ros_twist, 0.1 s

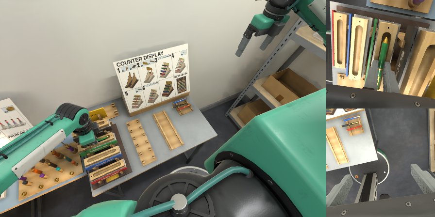R 438 -244 1254, 0 0 -100, 0 -100 0, 110. L 442 425 953, -1 0 -100, 100 5 -1, 10. Base. Camera 120 272 1580, 49 -25 -83, -39 -92 5

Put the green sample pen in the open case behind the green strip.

right_twist: {linear: {x: 0.000, y: 0.000, z: 0.000}, angular: {x: 0.00, y: 0.00, z: 0.00}}
right_gripper: {position: 0.110}
left_twist: {linear: {x: 0.000, y: 0.000, z: 0.000}, angular: {x: 0.00, y: -0.03, z: 0.00}}
left_gripper: {position: 0.009}
cmd_vel: {linear: {x: 0.000, y: 0.000}, angular: {z: 0.00}}
